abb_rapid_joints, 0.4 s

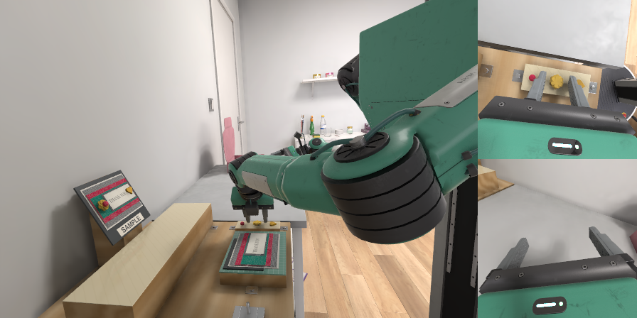R joints -33 -7 60 128 79 -50 102, 288 -540 105, 94 -17 -28, -5 -92 38, 110. L joints 64 7 -93 87 -96 55 -36, 456 -190 34, -20 -51 -84, -93 36 1, 40. Torso joints 676. Base. Camera 631 518 354, -18 -96 -19, -98 20 -7
T_ROB_R: MoveAbsJ [-32.6,-6.8,59.7,128.5,79.2,-49.8,101.6], vmax, fine, tool0;
T_ROB_R: g_MoveTo 110.0;
T_ROB_L: MoveAbsJ [64.2,6.8,-92.7,87.0,-96.4,55.3,-35.8], vmax, fine, tool0;
T_ROB_L: g_MoveTo 40.0;
Set_torso [675.7];
Set_base [0.0,0.0,0.0];

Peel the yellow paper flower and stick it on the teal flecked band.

T_ROB_R: MoveAbsJ [-32.6,-6.8,59.7,128.4,79.1,-49.8,101.7], vmax, fine, tool0;
T_ROB_L: MoveAbsJ [63.6,6.7,-92.9,86.3,-96.6,54.8,-36.5], vmax, fine, tool0;
Set_base [0.0,0.1,0.0];
